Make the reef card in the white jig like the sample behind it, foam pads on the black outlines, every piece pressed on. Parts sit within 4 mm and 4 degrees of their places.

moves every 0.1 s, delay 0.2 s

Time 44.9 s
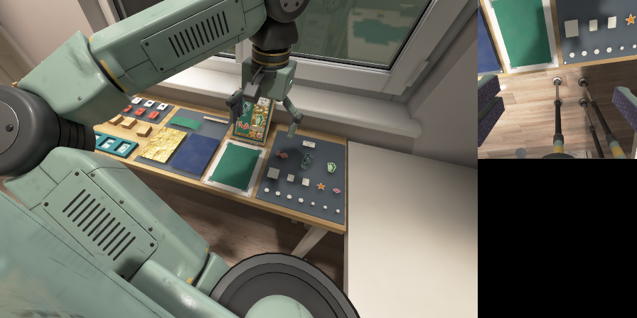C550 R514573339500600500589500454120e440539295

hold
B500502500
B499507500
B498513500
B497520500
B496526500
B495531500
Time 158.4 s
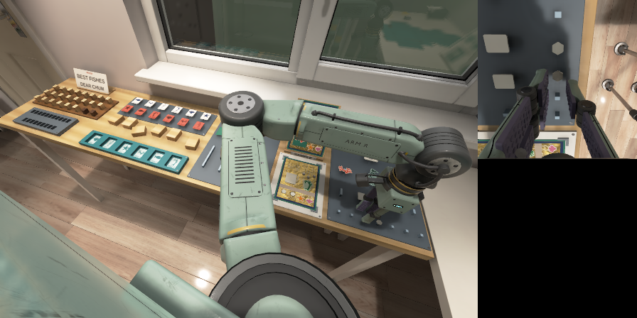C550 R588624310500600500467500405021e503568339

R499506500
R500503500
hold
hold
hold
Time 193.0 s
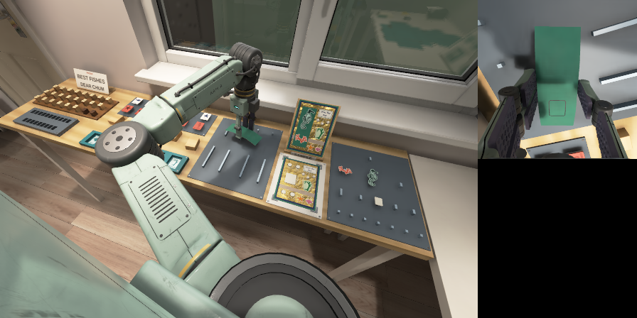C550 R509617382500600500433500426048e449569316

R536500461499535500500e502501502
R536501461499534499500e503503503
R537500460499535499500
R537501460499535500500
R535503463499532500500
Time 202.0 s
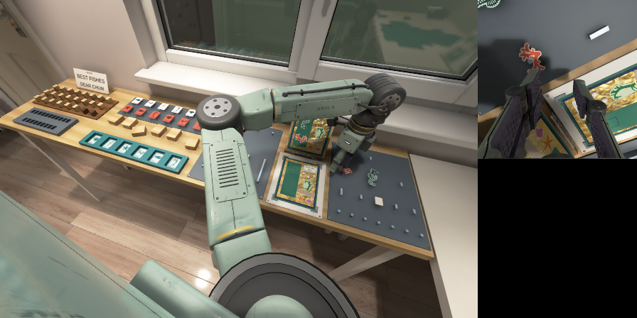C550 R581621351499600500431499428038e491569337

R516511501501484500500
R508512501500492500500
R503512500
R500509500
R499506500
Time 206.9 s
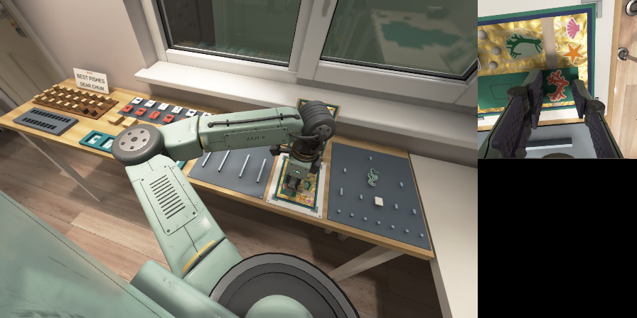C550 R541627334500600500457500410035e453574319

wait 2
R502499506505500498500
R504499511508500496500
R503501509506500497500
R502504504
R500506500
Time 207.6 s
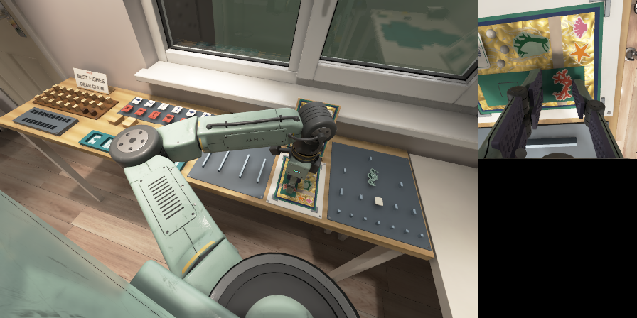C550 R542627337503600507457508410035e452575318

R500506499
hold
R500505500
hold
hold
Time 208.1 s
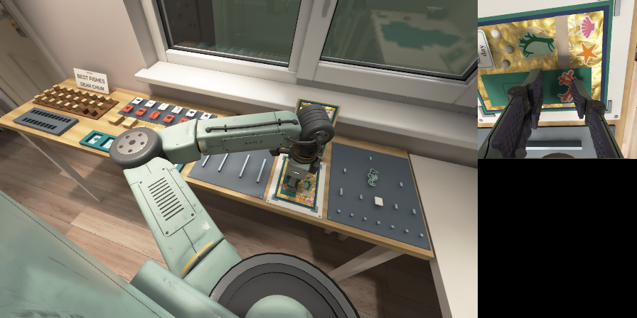C550 R542628337503600507457508410035e452576318

hold
R501498501
R502492501e499493501
R508486498
R516483495
R529486493499499500500
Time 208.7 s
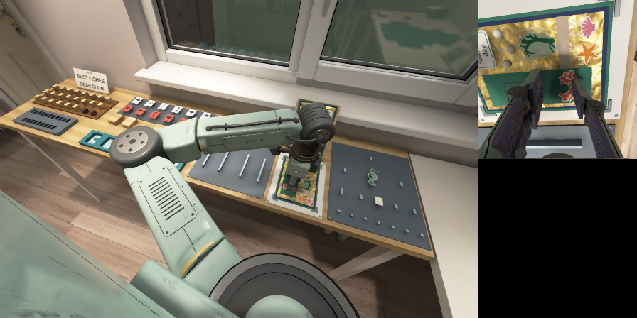C550 R543626337504600507457508410035e453573319

R541491491498498501500e540489526
R550494488498497501500e552490529
R554497486498497501500e554490526
R555499486498497500500
R555500487498497500500
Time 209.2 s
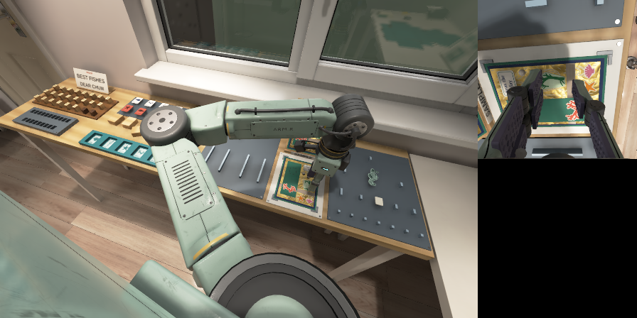C550 R560621333502600506459506409035e469569329

R557499486498497500500
R556501486499497500500e558498510
R552503487499497500500e555496505
R545505489499497500500
R535508492499498500500
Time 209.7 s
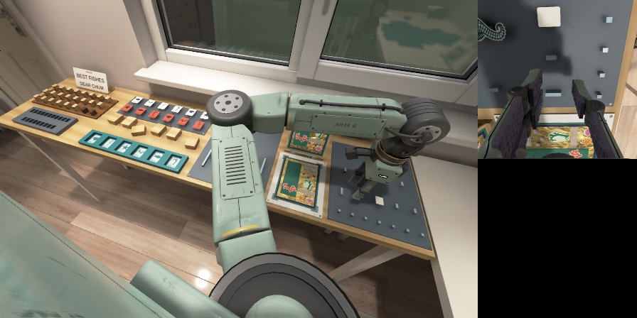C550 R589620326500600502464502407035e500567338

R523509495
R511511498
R503511500499500499500
R500509500
R500506501
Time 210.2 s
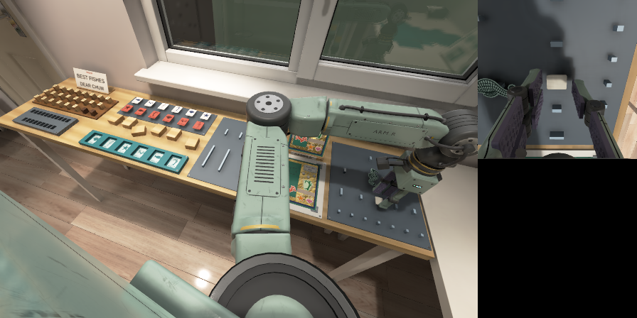C550 R605624322500600501467500406035e517568339

hold
hold
R499500500
hold
hold
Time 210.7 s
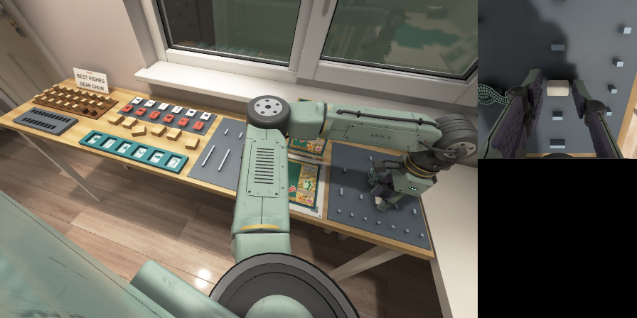C550 R605627322500600500467500406035e516570339

hold
R500500500500500500489
hold
hold
hold
hold
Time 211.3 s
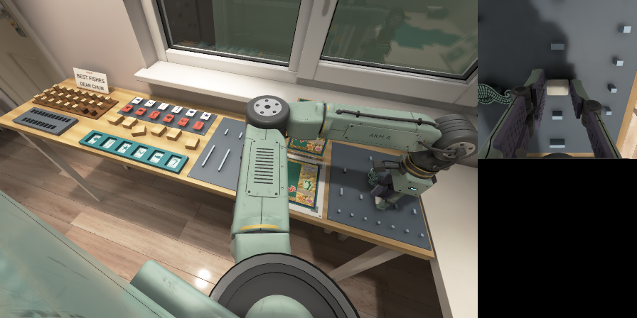C550 R605627322500600500467500406026e516570339

hold
R500498500
R500494500
R497489501
R491487504e491490500
R482487509
R472490514
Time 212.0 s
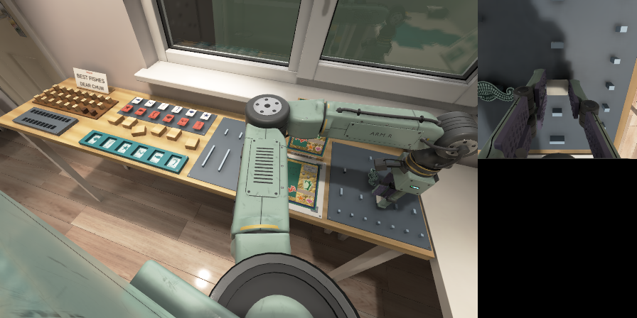C550 R605625323500600500467500406026e516569339

R465494518
R460497520e460498497
R456499522
R455500523
R456500523
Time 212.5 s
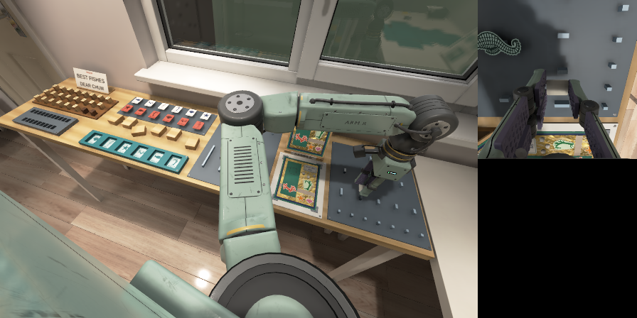C550 R590620330501600500467500406026e500567338

R457500521e460502489
R456500522e458499486
R455500522e461501485
R458502521e466504485
R462505520e470502485
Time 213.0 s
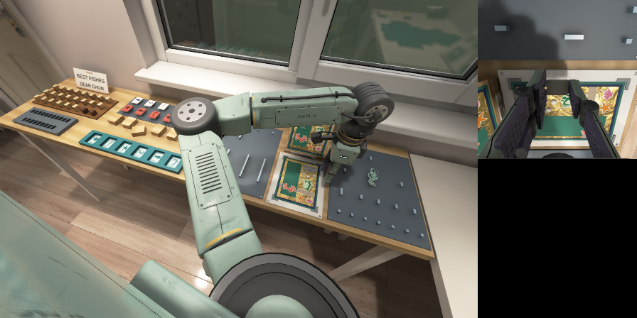C550 R566620342501600500467500406026e477568333

R467510516e474506486
R478512511
R487514507
R494513503
R499510501
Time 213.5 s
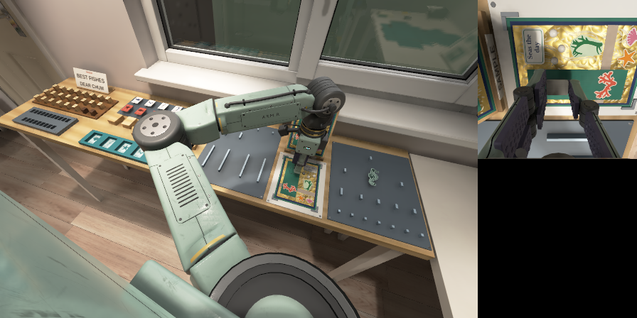C550 R548623351501600500467500406026e462571325

R500507500
R500504500
R500502500
hold
hold
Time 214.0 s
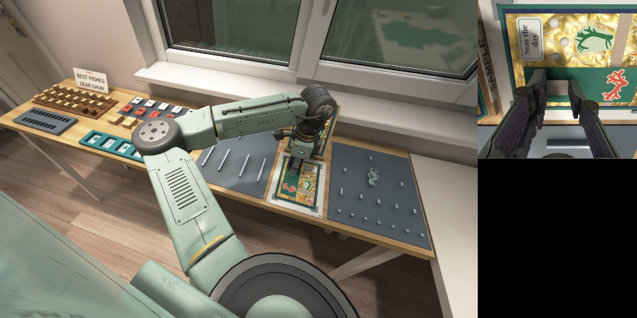C550 R546628351500600500467500406026e460574325

R500500500500500500507
hold
hold
hold
hold
R500497500
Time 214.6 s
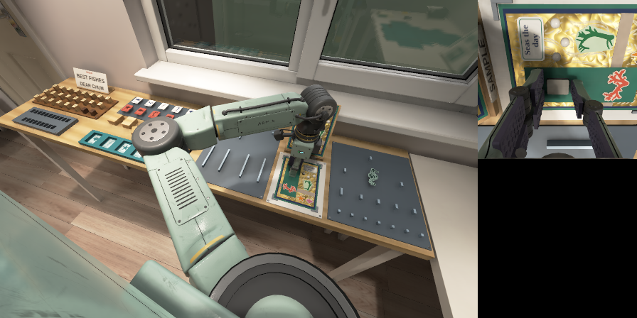C550 R546628351500600500467500406033e461574325

R500494500
R500495500
hold
hold
R503499508505500499500
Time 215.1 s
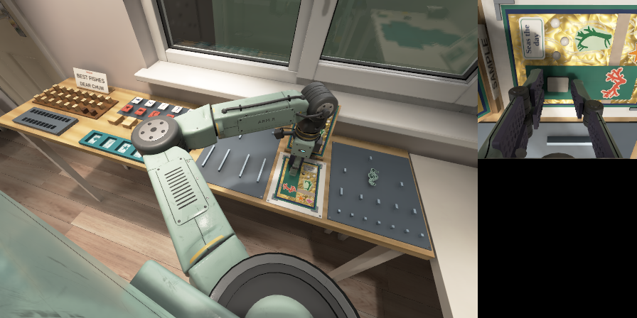C550 R546626351500600500467500406033e461573325

R506499515509500497500
R505500512
R502503504503500499500
R500506500
R500506500
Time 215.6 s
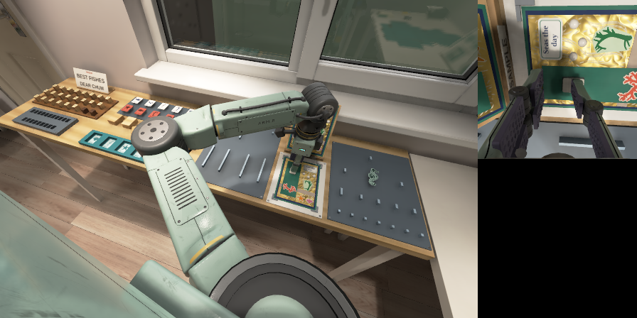C550 R548626356503600508467508406033e460573325

R500505500
R500505500
hold
hold
hold
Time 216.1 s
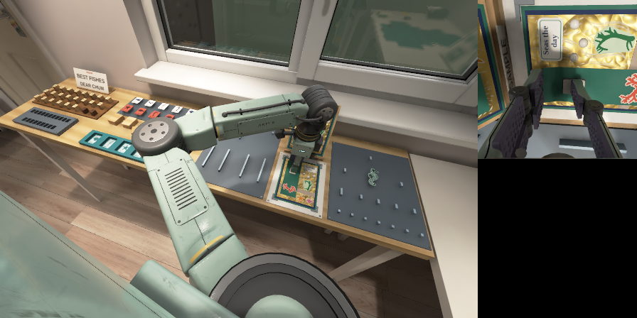C550 R548627356503600509467509406033e460574325

R500498500e499496500
R501492500500501500500
R506486499500505500500
R514485497500510500505
R524487495499517500500
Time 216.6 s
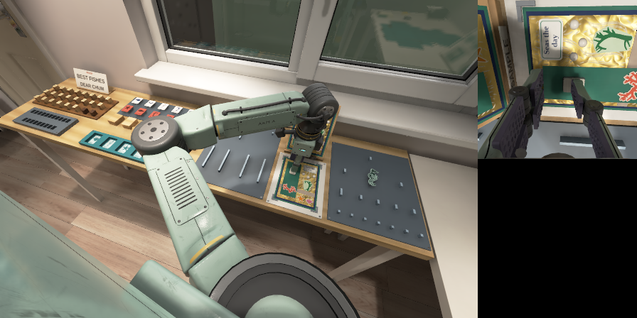C550 R549625355503600508464509407033e461573325

R532492493499524501500e526494514
R540495492499529501500e533494516
R544497491499532501500e540497517
R547498491498534501500e542498516
R547499491499535501500
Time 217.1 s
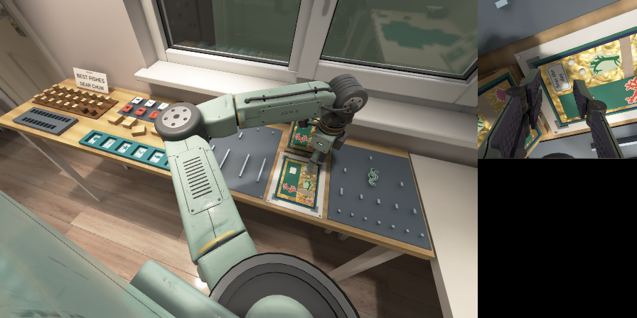C550 R564620352504600505432507427038e472569331

R547501490499535501500
R546500491500534501500
R547500490500534502500e549498507
R545501491500533502500e548497504
R542503491500531501500e543498501
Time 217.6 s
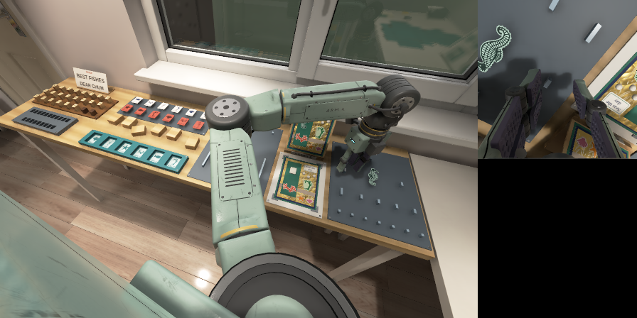C550 R591620347502600500401502487038e501570338

R537506492500527501500e537501499
R528509495501521500500
R519510497501514500500
R510513498500507500500
R503512499
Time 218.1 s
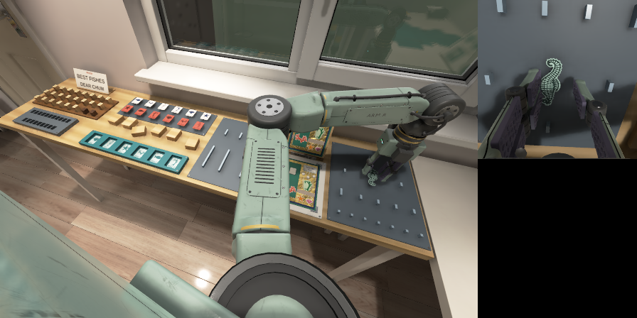C550 R608623344500600500404500529038e517570339

R499509500
R499505500
R500503500
hold
hold
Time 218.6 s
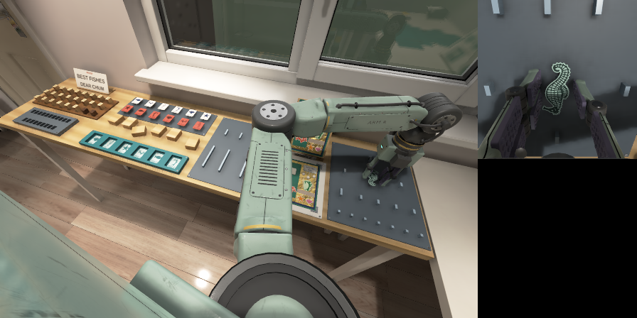C550 R609628343500600500405500532038e520573338

hold
R500500500500500500489
hold
hold
hold
hold
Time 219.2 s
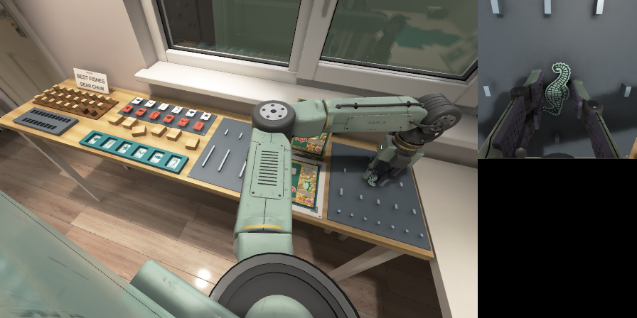C550 R609628343500600500405500532029e520573338

hold
R500498500
R500493500
R496488501
R488485502
R476486503e477492502
R464489504e464492501
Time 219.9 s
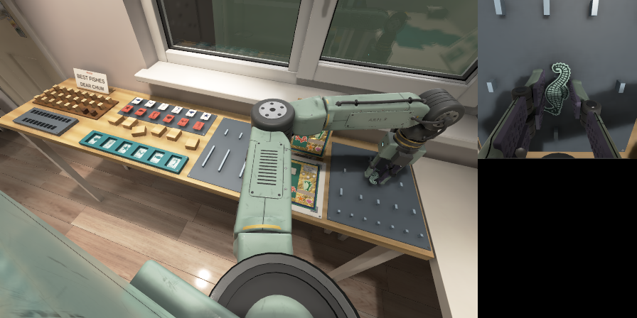C550 R607624344500600500405500532029e518571339

R454493505e455496500
R447497505500500500500e447500497
R444496506
R443499506
R443501507
